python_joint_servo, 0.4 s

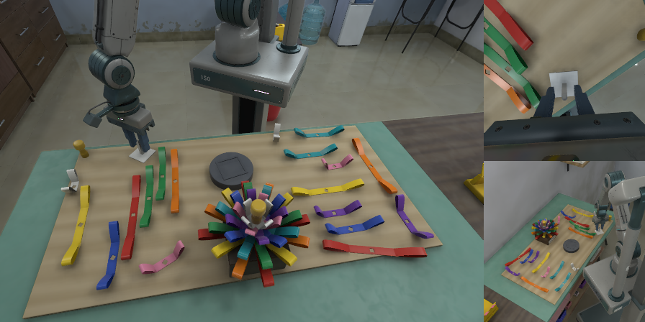R joints 11 39 -5 117 7 24 -17, 489 -114 47, 0 0 -100, -7 -100 0, 33. Torso joints 592. Base. Camera 866 318 545, -64 -22 -74, -36 93 4
arm.servo_j([0.190, 0.680, -0.082, 2.045, 0.118, 0.424, -0.290])
arm.gripper.move(0.033)
torso.move(0.592)
base.move(0.000, 0.000, 0.000)

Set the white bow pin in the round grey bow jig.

arm.servo_j([0.198, 0.697, -0.075, 2.045, 0.122, 0.406, -0.293])
